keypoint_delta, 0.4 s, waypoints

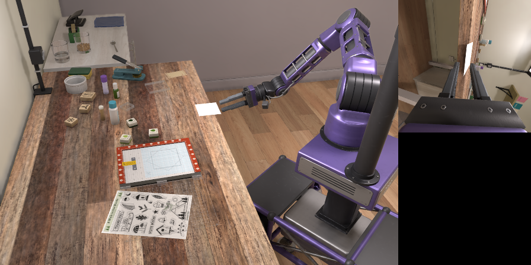R 101 789 1290, -94 27 -19, -26 -96 -6, 26. Camera 795, 0 58 81, 100 0 0

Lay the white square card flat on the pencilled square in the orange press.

R475500499500500500500500500
